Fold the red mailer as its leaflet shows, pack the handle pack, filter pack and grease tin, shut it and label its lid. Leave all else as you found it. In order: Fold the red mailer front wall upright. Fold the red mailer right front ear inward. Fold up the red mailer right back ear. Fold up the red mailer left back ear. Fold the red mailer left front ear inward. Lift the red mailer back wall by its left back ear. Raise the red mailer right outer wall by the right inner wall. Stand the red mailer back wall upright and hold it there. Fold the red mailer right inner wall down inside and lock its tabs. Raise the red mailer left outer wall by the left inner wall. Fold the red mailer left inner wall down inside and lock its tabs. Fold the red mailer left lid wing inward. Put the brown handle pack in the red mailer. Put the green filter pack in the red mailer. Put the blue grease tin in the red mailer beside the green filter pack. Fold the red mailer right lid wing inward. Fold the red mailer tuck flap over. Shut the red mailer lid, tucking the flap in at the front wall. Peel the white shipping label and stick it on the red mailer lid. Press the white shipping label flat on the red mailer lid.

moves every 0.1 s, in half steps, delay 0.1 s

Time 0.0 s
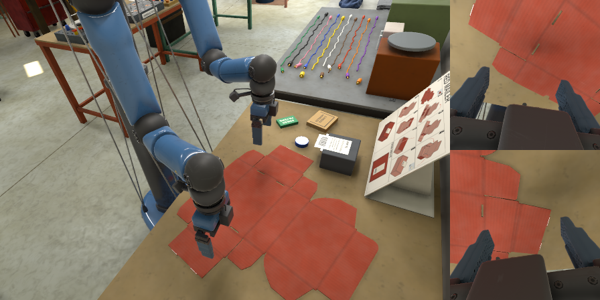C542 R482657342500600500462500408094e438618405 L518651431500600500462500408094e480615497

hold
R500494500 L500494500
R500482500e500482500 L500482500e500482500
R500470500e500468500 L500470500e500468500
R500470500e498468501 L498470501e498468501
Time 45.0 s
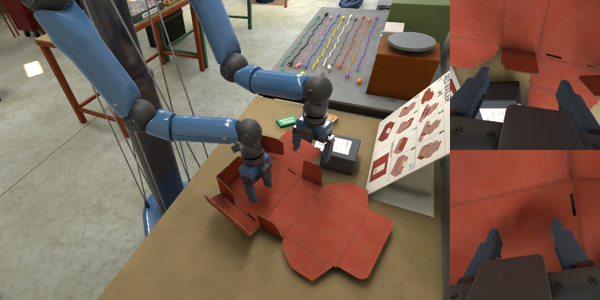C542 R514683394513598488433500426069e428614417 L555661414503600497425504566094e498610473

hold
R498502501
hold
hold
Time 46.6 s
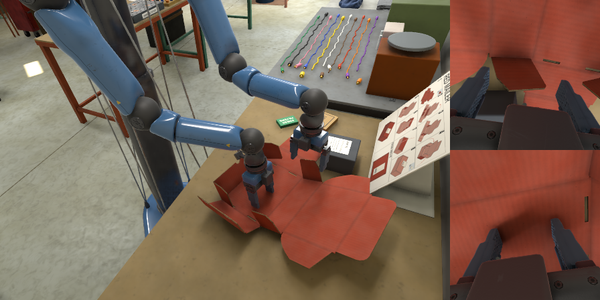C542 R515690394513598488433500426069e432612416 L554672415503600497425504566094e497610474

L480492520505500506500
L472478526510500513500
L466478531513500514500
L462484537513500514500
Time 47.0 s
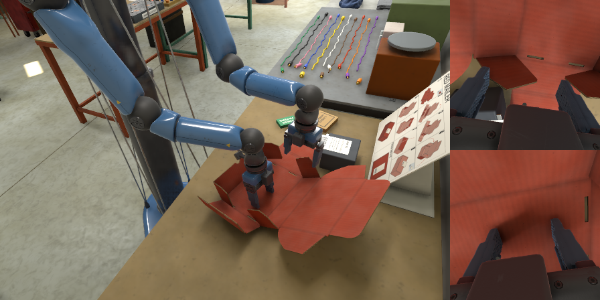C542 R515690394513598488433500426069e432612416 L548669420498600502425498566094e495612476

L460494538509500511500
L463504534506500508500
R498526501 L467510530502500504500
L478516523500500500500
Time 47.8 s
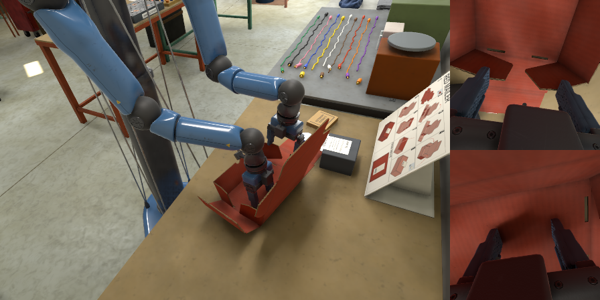C542 R515690394513598488433500426069e432612416 L536670431495600504425494566094e485617486

L495526494503500503500
L490530492504500505500
L492532493
hold
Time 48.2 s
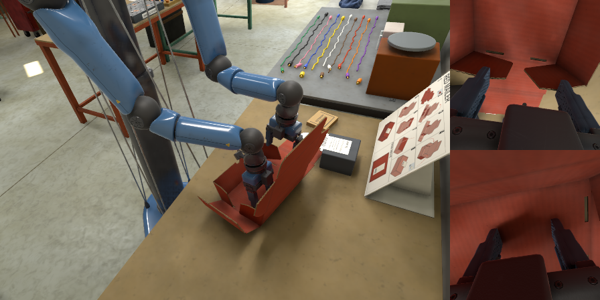C542 R515690394514598488433500426069e432612416 L535670430495600506425493566093e485617486

hold
hold
R493484499504500498488 L503532497499502503500
R487444495502500495500 L505532496499502503496
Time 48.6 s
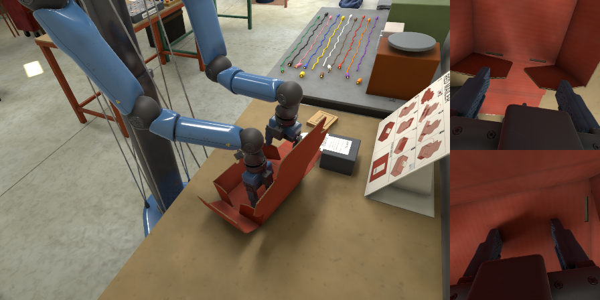C542 R515689395514598488433500425069e432612416 L534670430495600506425493566093e485617485

R493412490500500489500 L505532496498500501500
R491408489500500491500 L505534496498500501491
R487410482500500491500 L505534496
R480414476500500491500 L505534496501500502490
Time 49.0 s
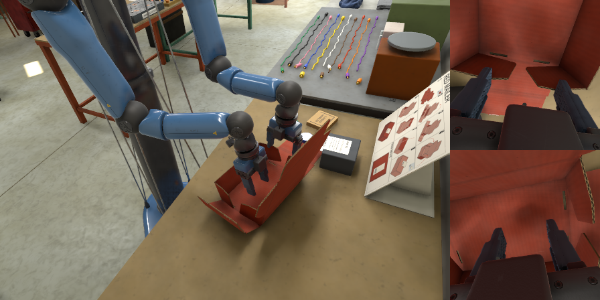C542 R511671393521597488433505426057e423615417 L535670429497600504425495566082e485617486

R466428463500502491500 L505532496497500499500
R453444449500502491500 L503530497497502499497
R444458440500500491500 L502532499
R440470435500500491500
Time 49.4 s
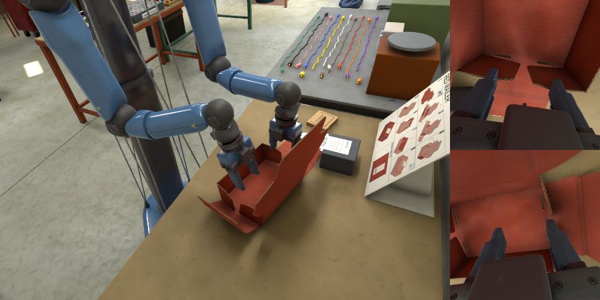C542 R502656385528595489434511426057e414618417 L536671428500600501425499566073e484617487

R438482431501502493500
R439494429501502493500
R439504429499500492500
R439510429500500489500 L500528500
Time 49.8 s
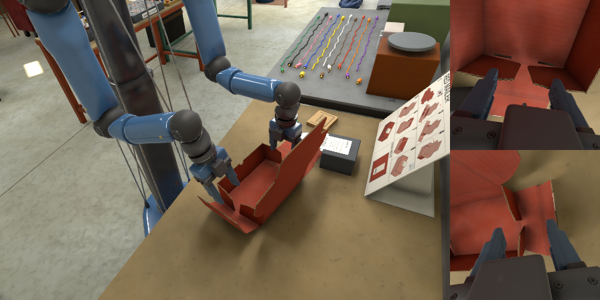C542 R487652370535593489434516426057e405619418 L536671428500600501425500567073e484617487

R439518427509502481500
R444526429517504470500
R461546447521504469500
R481568471523502472500
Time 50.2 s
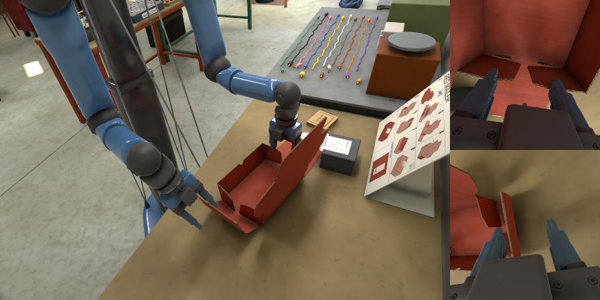C542 R474656355551586496438534430057e399619421 L536671428500600501425500567073e484617487

R511576504518502481500
R539570533511502491500
R557548558507500497500 L500530500
R570524572504500498500 L500532500502500505493
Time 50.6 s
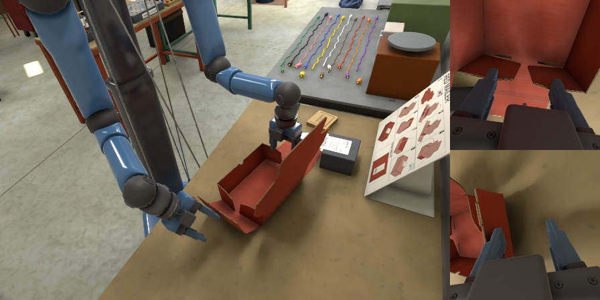C542 R477671358562578506443550435057e398619421 L536671428500600501425500567073e484617487

R573508575502500499500 L500534500
R570502572 L500536500502500505485
R564498565497500503500 L500538500
R557498558496500506500 L501540502502500505479
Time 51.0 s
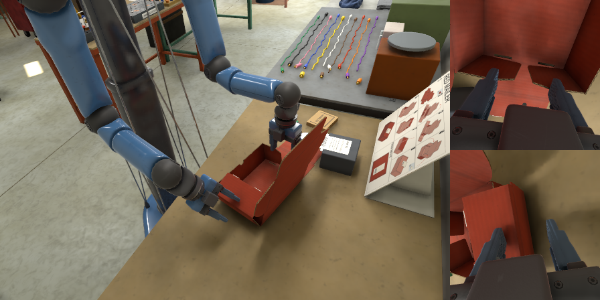C542 R491671374563577506443552436058e396619423 L536672428500600501425500566062e484617486

R535500535 L502532499
R516502510499498503500
hold
hold
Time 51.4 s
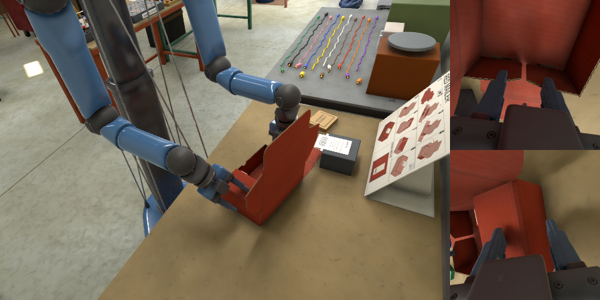C542 R497671381562579505442549435057e396619423 L536673428500600501425499566049e484617486

R517504514494500507500
R529506524488500512489
R524518520480500520500
R512530508476500524500
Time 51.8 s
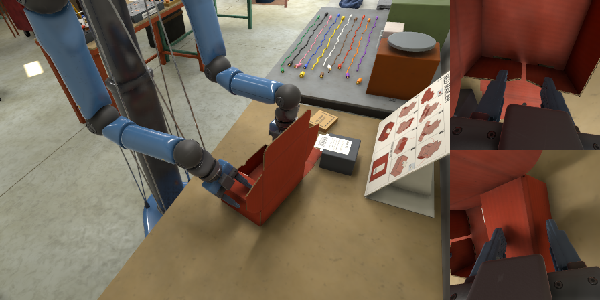C542 R500671384557582499439542432057e397619423 L536673428500600501425499566049e484617486

R504538500474500525500
R503548497474498525497
R504546494478500523500
R502542495480500520500
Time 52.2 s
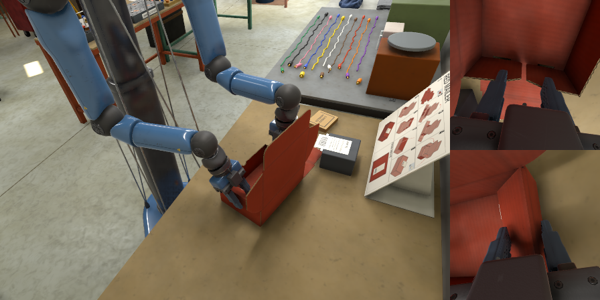C542 R500679384541589482434515426044e401619421 L536673428499600501425499566049e484617486

R502538495485500516500
R500534496490500511490 L503526501
R498522490494500507500 L503514501
R493518490499500503490 L501504502
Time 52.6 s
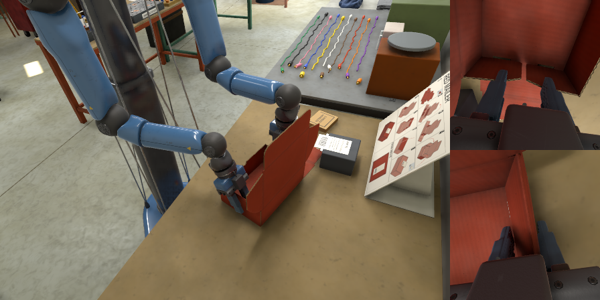C542 R500685384532590472433501425034e405619421 L536673428499600501425499566049e484617486

R491510489 L502502499
R490508492500500500490 L502502499
R490506493500500500490
R496504495500500500491
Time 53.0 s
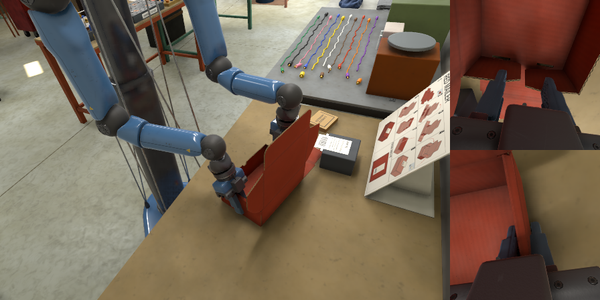C542 R498686382532591472433500426017e404619421 L536672428498600501425498566050e484617487

R497504497500500500491
hold
hold
hold
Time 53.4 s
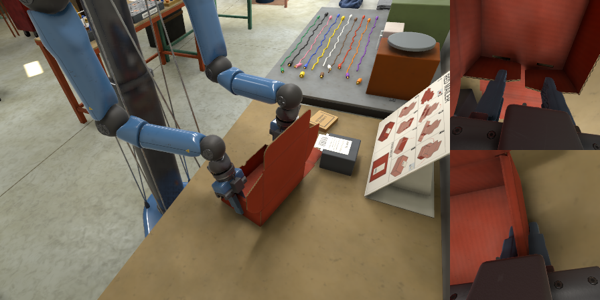C542 R498686382531591472433500426013e404619421 L536672428498600501425498566050e484617486

hold
hold
hold
hold
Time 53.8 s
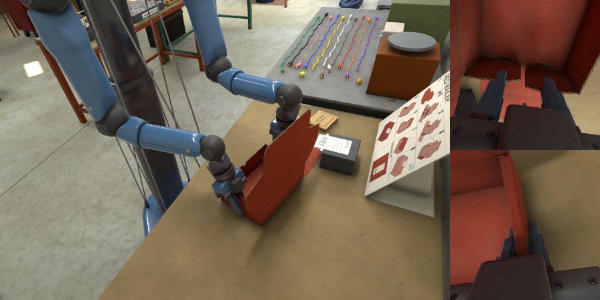C542 R498686381531591472433500425012e404619421 L536672428498600501425498566050e484617486

R500508500500500500509
R500512500
R500518500
R500524500
